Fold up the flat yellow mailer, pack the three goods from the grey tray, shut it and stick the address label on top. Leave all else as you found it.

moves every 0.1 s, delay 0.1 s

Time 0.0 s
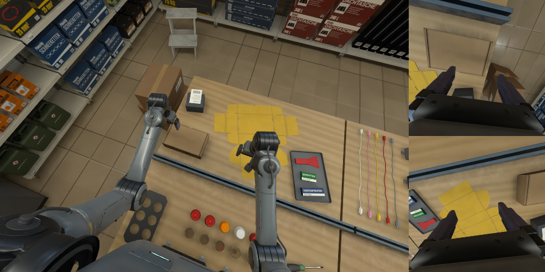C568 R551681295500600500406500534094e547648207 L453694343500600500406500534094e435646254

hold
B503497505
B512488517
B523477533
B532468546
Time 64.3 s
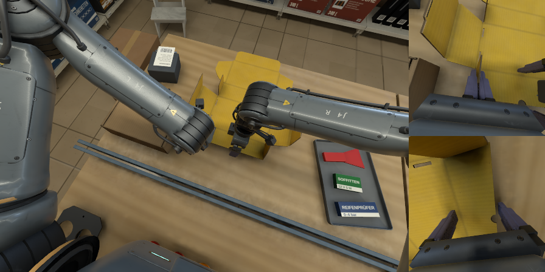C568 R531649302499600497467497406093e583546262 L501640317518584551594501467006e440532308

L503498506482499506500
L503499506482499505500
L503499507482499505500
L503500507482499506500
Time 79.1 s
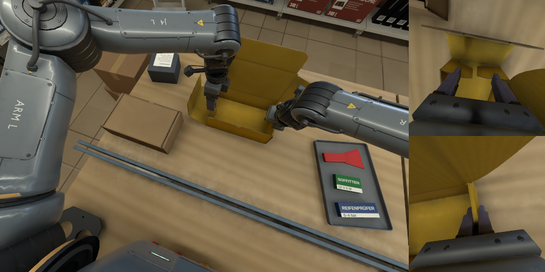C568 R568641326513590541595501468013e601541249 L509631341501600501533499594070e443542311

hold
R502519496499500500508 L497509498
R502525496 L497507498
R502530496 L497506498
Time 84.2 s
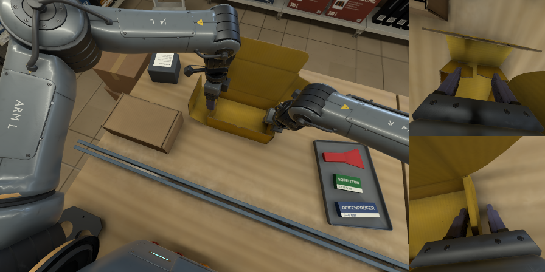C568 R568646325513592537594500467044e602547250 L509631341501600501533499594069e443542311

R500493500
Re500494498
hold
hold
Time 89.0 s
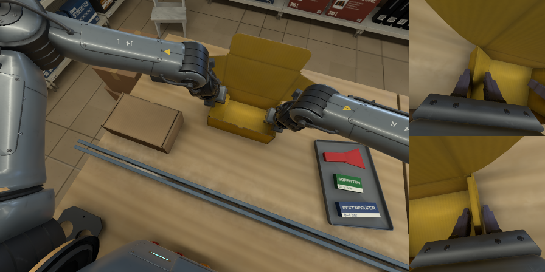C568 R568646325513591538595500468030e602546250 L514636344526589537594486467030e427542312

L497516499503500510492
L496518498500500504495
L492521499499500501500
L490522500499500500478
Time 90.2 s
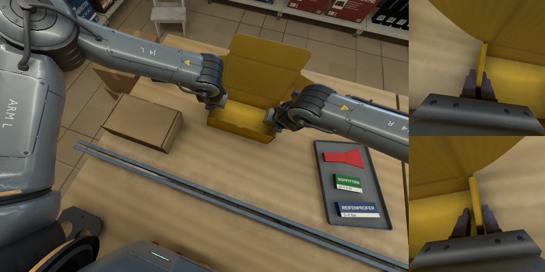C568 R568646325513591538595500468030e602546250 L512642345515590541594499467012e437542312

L493534499
R500501498500500500500 L500499498500500500508
hold
R499501499
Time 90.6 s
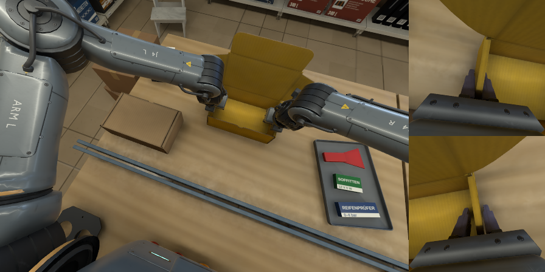C568 R568645325513592537595499468030e602546250 L512641345514590541595500468015e438544312

hold
hold
L500500499499500499530
hold
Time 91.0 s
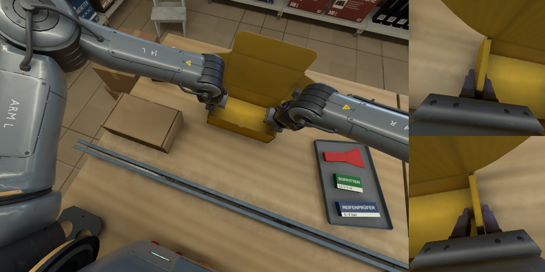C568 R568645325513592538595500468030e602546250 L512642345514590541594500467021e438543312

R500502500
hold
L499502500
L497505501499500500500
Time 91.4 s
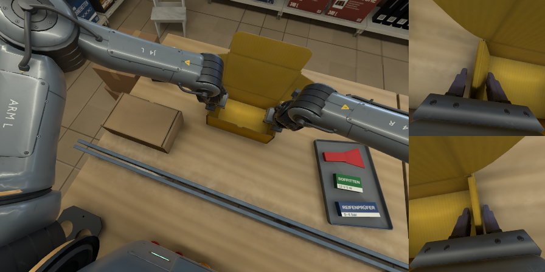C568 R568646325513591538595500467030e602546250 L512642345515590541594499467044e437543312

L495507501
L497505501499500500500
hold
hold
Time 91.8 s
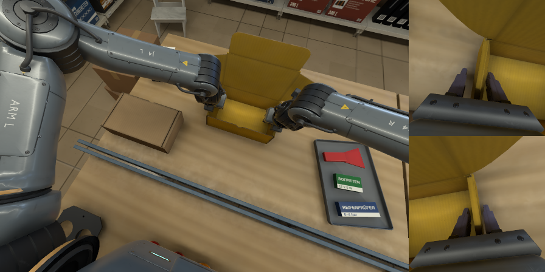C568 R568646325513591538595500467030e602546250 L511644345515591539594499467044e436544312

hold
hold
hold
L501501500
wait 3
L501500501500501500460
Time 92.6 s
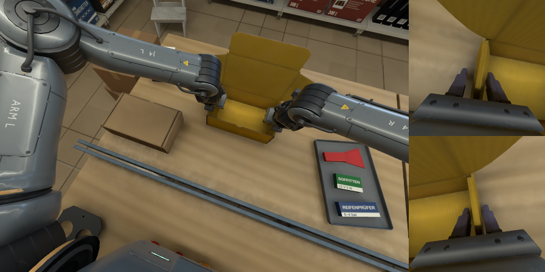C568 R568646325513592538595500467030e602546250 L511644345515591539594498467044e436544312

L502500502500501500460
L502500501500501500460
hold
L500500500500500501465
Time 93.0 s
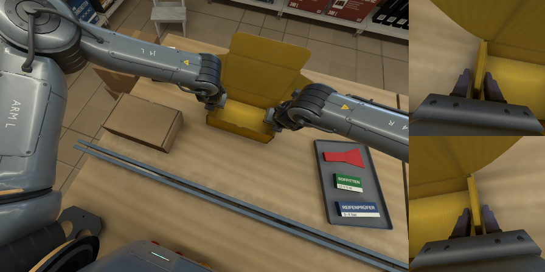C568 R568646325513592538595500467030e602546250 L512644345516591539594498466027e436544312

hold
hold
L501500499500500499500
hold
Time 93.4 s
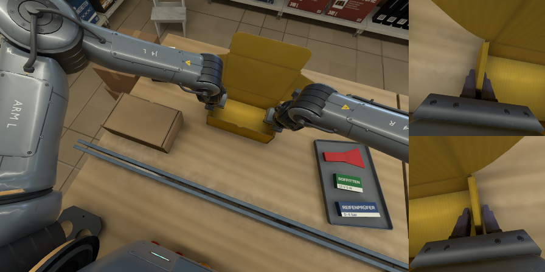C568 R568646325513592538595500468030e602546250 L512644346514591539594500466012e437544312

hold
hold
L501506499500500499508
L501512499
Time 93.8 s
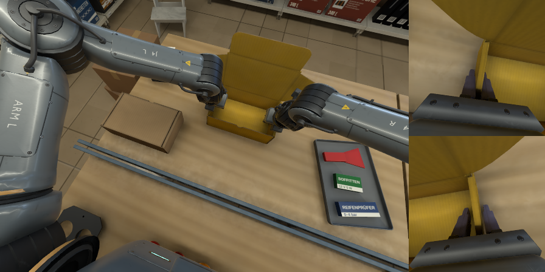C568 R568646325513592538595500468030e602546250 L512644346514591540594500466012e438544312

L500516499
L500521499
L500523498500501499508
L500524499
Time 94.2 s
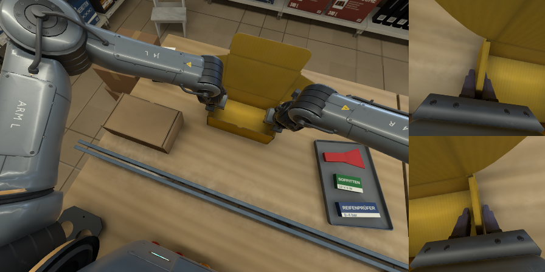C568 R568646325513591538595500468030e602546250 L512646346514591538594500467014e438546312

L501523499e503510502
L501522500503501499530
L501519500
L500513501505500498500
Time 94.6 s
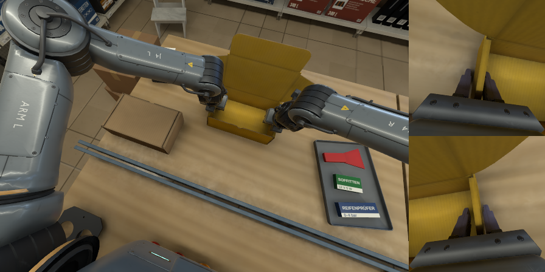C568 R568646325513591538595500468030e602546250 L512647345514593535594499466035e439546312

L500507502
L500501502
L500496502
L499492501
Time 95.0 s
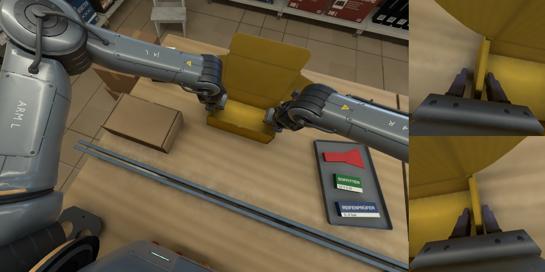C568 R568646325513592538595500468030e602546250 L512646345514592536594499466044e438545312

L499493501
hold
L500500500
hold
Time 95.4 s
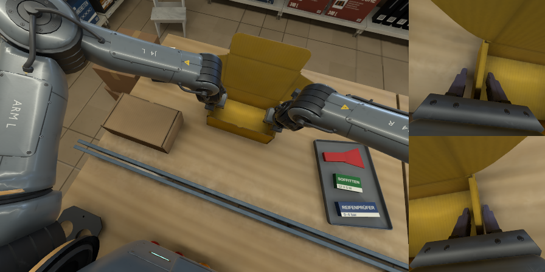C568 R568646325513592538595500468030e602546250 L512644346515591539594499466044e437544312

R500498499500500500510 L500497500500500500496
R501482499501501500500 L501480500
R503463499502501500500 L500461500
R505454497502502500500 L493453498498497500500
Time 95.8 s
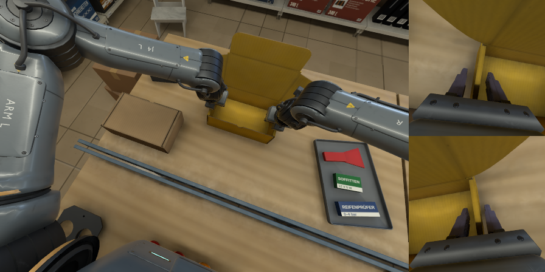C568 R568641325513591539594500467040e602545250 L512638346515591539594499466040e437542312

R506456491500505501500 L483457494496494500500e482474491
R509465479496510503500 L470469489493490500500e475479491
R514474467494514505500 L459480485490486501500
R517481460492516507500e515488475 L454485483489484501500
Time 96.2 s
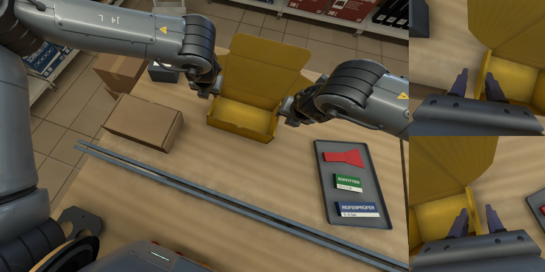C568 R572623318515593535590502457040e605535242 L502621342511594534597496477040e428531308

R518485457491518507500 L453487482489483500500
R518486457491518507500e514488472 L453488482488483500500
R517487456491518508500e512487469 L453488482488483501500e466490485
R517487456490518508500e512490468 L453487482489483501500e467489483
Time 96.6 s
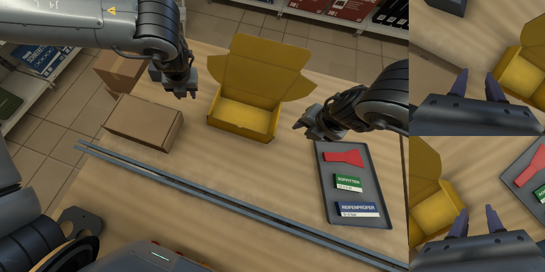C568 R580616300512597520576505435040e612530230 L482615334505598519600494503040e411530305

R517487456490518508500e510489468 L453487482489483501500e466491481
R517486456490518508500e510490466 L453487482488483501500e467492480
R515487459491517507500e508490467 L457488483489484501500e469497482
R509492475494510505500e503493480 L474493489493490500500
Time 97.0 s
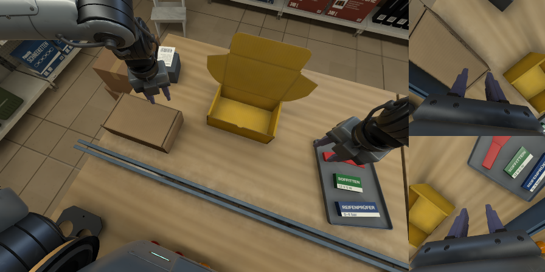C568 R586610283504600506558503418040e617525215 L464610328502600506597497525040e396525296

R503498492 L491499496
R501500500
L500500501499500501500
hold
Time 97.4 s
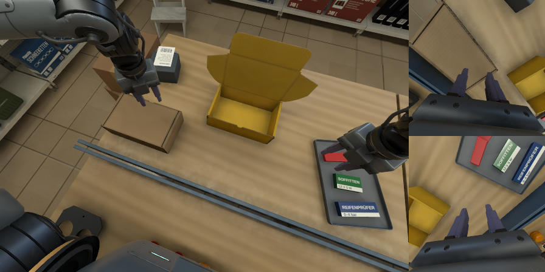C568 R588608276500600501550501413040e618524210 L457608325501600500594499534040e391526293

hold
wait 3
R500500501
hold
hold
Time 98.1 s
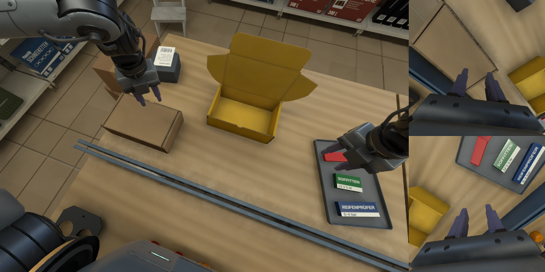C568 R588608277500600501550501413040e618524210 L457608325501600499594500534040e391525294

hold
B499503495
B499513481
R500500500 B498525463
R498500501 B498534449
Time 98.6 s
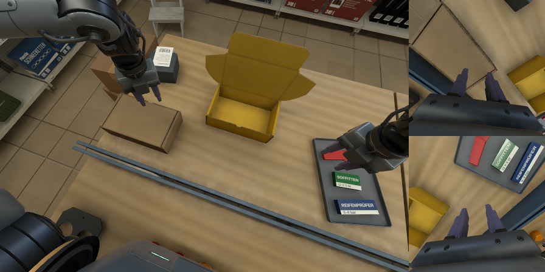C568 R589608277500600501550501413040e618524210 L458608325501600499594499534040e391525294

B497537445
B498533450
B498524463
B499512482
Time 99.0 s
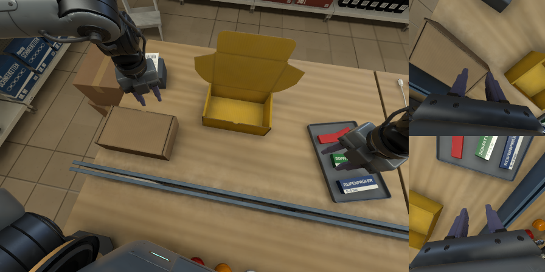C568 R588608277500600501550501413040e618524210 L457608325501600499594500534040e392525294

hold
hold
hold
hold
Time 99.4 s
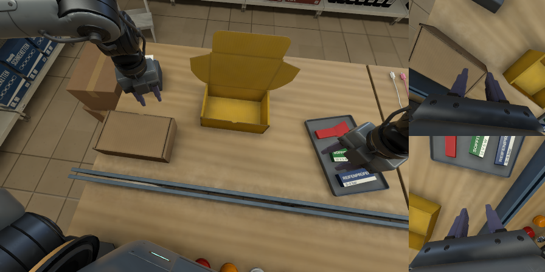C568 R589608277500600501550501413040e618524210 L457608325501600499594500534040e391525294

hold
hold
R518507506500507500536
R536514512500513500500
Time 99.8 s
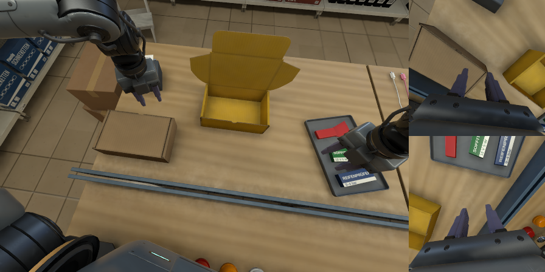C568 R588608277500600501550501413040e618524210 L457608325501600499594500534040e391525294

R543517515500516500500
R543517515500516500500
R542517514500516500500
R541518514500516500500e500508511
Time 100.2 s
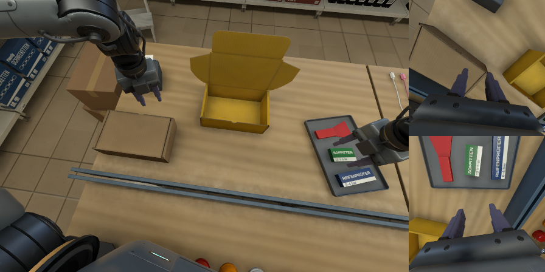C568 R605615283500600500530500405063e620529212 L457608325501600499594499534040e391525294

R540520514500515499500
R537524513500513499500
R525533509500509500500
R513538505500505500500e506526509
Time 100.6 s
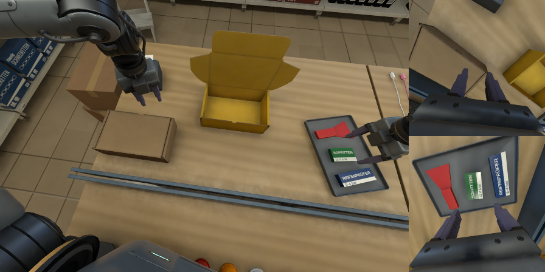C568 R623624289500600500508500400076e621534217 L457608325501600499594499534040e391525294

R505526502
R501509500
hold
hold
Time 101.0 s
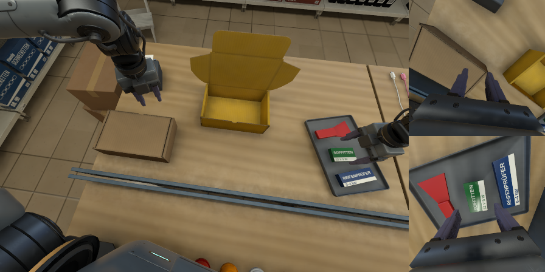C568 R627635290500600500503500400076e622541220 L457608325501600499594500534040e391525294

hold
hold
R500511499500501500497
R500522498501501500496e504514501
R499526498e506520499
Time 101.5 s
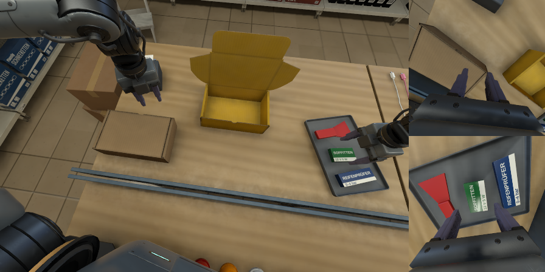C568 R627636290500600500503500400076e622542220 L457608325501600499594499534040e391525294

R499523500e505520500
R500519500500501500497e502515503
R500514500
R500507500500500500497
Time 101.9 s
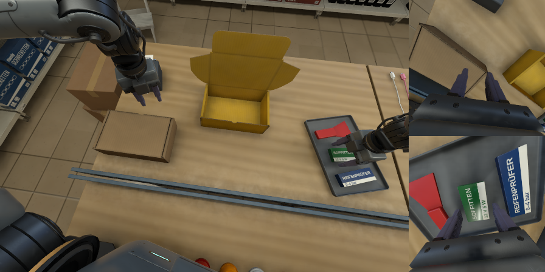C568 R626647289500600500502500400069e624549221 L457608325501600499594500534040e391525294

R500502500
R501500500500500500497
R500500500
R500500500500500500497
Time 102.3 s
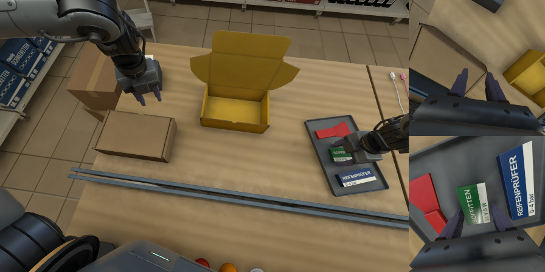C568 R626648289500600500502500400063e624550221 L457608325501600499594500534040e391525294

hold
R500500500500500500497
hold
R500500500500500500497
